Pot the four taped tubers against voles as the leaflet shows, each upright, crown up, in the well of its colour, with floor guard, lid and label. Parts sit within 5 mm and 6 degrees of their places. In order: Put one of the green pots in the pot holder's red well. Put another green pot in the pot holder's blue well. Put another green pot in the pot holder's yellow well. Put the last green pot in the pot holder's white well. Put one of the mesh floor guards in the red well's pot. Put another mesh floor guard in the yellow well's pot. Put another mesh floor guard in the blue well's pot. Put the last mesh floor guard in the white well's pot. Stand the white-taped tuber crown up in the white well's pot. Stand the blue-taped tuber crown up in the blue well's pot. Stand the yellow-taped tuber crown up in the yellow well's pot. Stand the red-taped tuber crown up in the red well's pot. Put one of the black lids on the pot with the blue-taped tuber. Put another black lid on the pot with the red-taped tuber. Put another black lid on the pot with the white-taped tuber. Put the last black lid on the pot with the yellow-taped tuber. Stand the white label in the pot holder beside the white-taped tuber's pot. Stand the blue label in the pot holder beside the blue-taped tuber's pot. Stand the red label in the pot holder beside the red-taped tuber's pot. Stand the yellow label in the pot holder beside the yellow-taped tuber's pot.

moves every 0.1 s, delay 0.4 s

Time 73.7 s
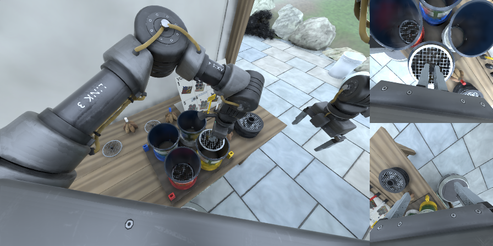C553 R613615320500600500520500402110e566504310 L529635328485599504533501595013e484535326

L499500500
L500502500
L500510500
L500520500500500501500
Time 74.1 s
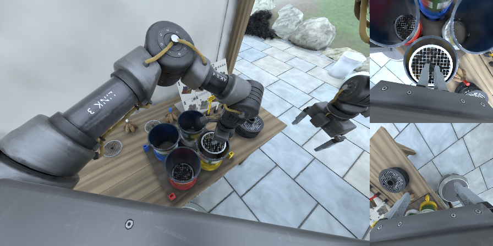C553 R614615320500600500520500402110e567504309 L531640328486599505534500594013e488540324

L499533501
L500541501e504539501
L500547500e500550500
L500548500e499554497
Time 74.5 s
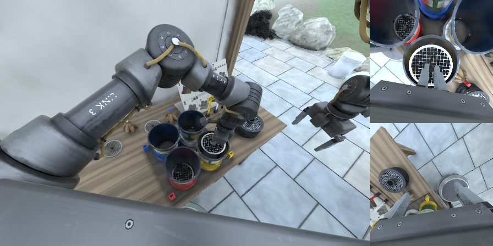C553 R614615320500600500520500402110e567504310 L530643328486599505534500594013e488542325

L500547500e499553493
L500546499e500552489
L500539499e498547488
L500531500e499538488
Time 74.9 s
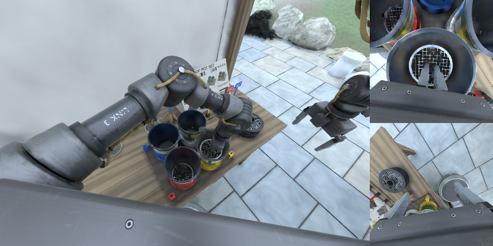C553 R614615320500600500520500402110e566504309 L530660329485599505534501594013e489557324

L499519501e498524492
L499511500500500500514e498513495
L499504500500500500509
hold
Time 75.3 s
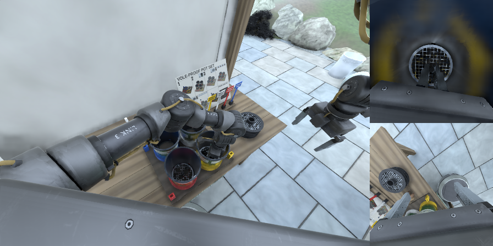C553 R614615320500600500520500402110e567504310 L531679329485599505534501594013e489579320

hold
hold
hold
hold
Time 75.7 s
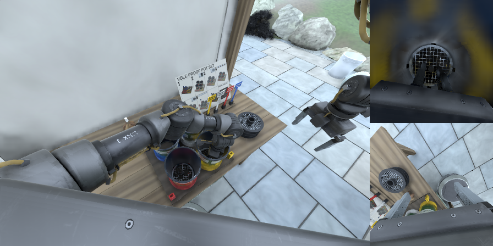C553 R614615320500600500520500402110e567504310 L530683329485599505534501594027e489586317

hold
L501487500
L501473500
L500459500e493467516
L499450500500500500506e496453517
L495444501500500500500e494444518
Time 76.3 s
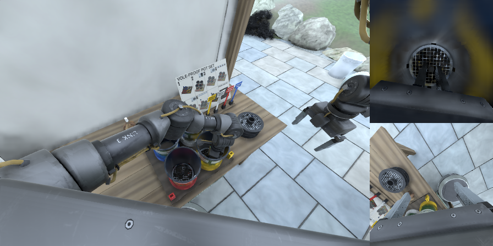C553 R614615320500600500520500402110e567504310 L530683329484599505534501594022e489586317

L489445501e490440516
L478451502e483439516
L467456503e474442515
L456465504499501500500e463455517
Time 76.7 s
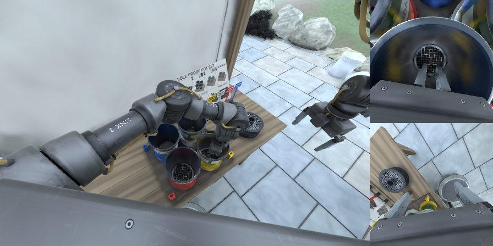C553 R614615320500600500520500402110e567504309 L531667329485599506534500594022e487573323

L450474505499502500500e457463516
L446484506e455470514
L444490506499501501500e452479513
L443495506e450488512
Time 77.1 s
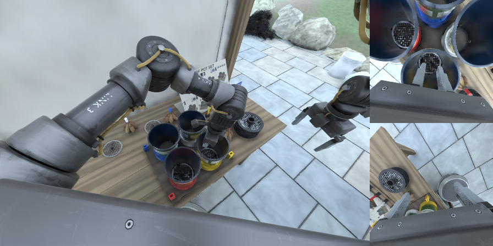C553 R614615320500600500520500402110e567504310 L520644330485599506534499594028e479549330

L443500506499501500500e449494510
L444503507500502500500e449499508
L443505507e446504506
L443507506500501500500e445507503
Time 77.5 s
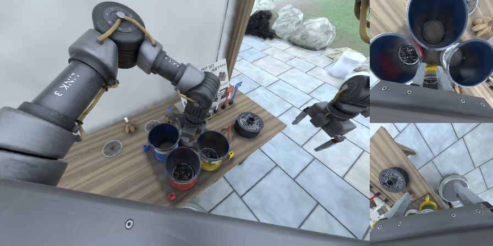C553 R614615320500600500520500402110e567504310 L497637332485599506536500593028e461535337

L444508506500502500500
L445509506
L445510506500501501500
L445511506500501501500
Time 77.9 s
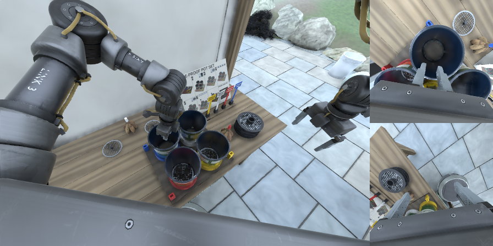C553 R614615320500600500520500402110e567504310 L473639335486599506538499593028e438535340

L446513506500502500500
L446514506e442518481
L446514506500501500500
L447515505500501500500e448521474
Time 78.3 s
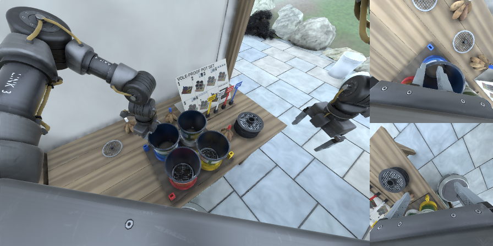C553 R614615320500600500520500402110e567504310 L450643338486599507540500592028e414538339

L447517506e452521472
L447519506500501500500e457519471
Re501500500 L448521506500502500500e460521469
L450525505e466522470
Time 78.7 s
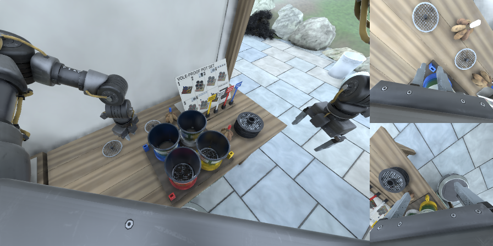C553 R614615320500600500520500402110e567504309 L427649341487599507542500591028e390544331

L452528505501501501500
L459534505
L468538504501501500500e489526485
L480535502e496524492
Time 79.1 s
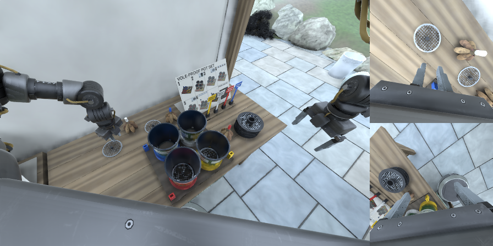C553 R614615320500600500520500402110e567504310 L404658343487599506544500590028e371553319

L491528501
L499515501
hold
hold
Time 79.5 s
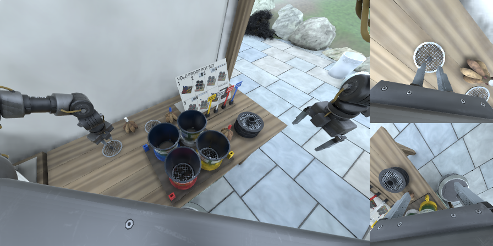C553 R614615320500600500520500402110e567504309 L388673345486599507545500589028e363562310

hold
hold
hold
L501500501
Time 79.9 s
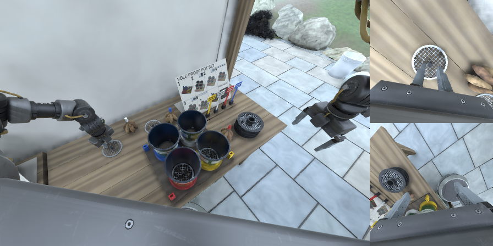C553 R614615320500600500520500402110e567504309 L387678345486599507545500589028e363567310

hold
hold
hold
L499506498
L499513497499501500500
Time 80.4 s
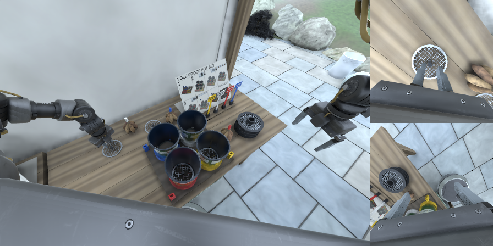C553 R614615320500600500520500402110e567504309 L387678345486599507545499589028e364567310

L499517498
L499517499
L499514499
L500509499
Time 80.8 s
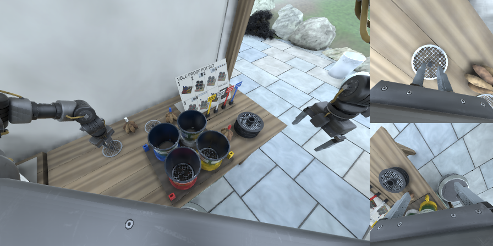C553 R614615320500600500520500402110e567504310 L387680345486599507545500589028e364567310

L501504499
hold
hold
L500500500500500500472
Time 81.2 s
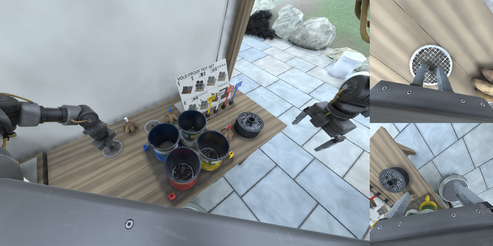C553 R614615320500600500520500402110e567504309 L386686344486599506546500589028e366571311

hold
L500501500
hold
hold
hold
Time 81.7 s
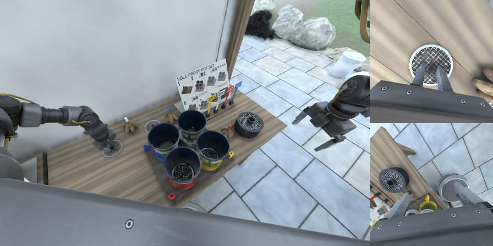C553 R614615320500600500520500402110e567504309 L387687344487599507546500589021e366572311

L500488500
L502474500
L510461500
L518455499e497474502
L527454499500500501500
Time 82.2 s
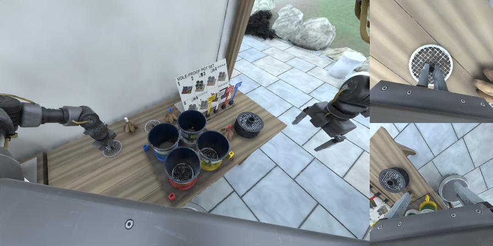C553 R614615320500600500520500402110e567504310 L387687344486599507546500589013e366572311

L534457499
L540462499
L543466499
L546469498
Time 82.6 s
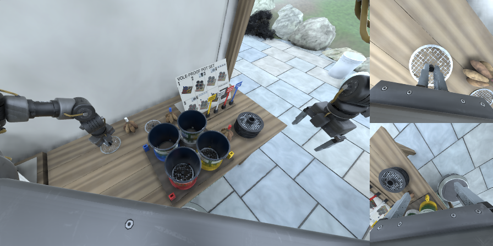C553 R614615320500600500520500402110e567504310 L391673344487599507546500589013e363564310

Re500499500 L547472498e534479528
L549473498e539474529
L549474499e545470528
L549477498e548471525
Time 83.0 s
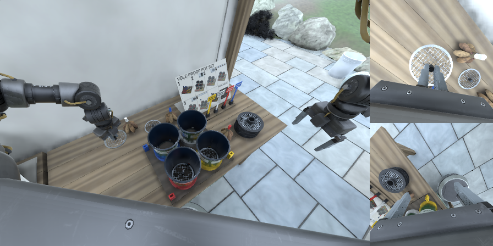C553 R614615320500600500520500402110e567504309 L406656344486599508546500589013e369556317

L550478498e547476521
L551479498e550476518
L551481498e553473514
L551484498
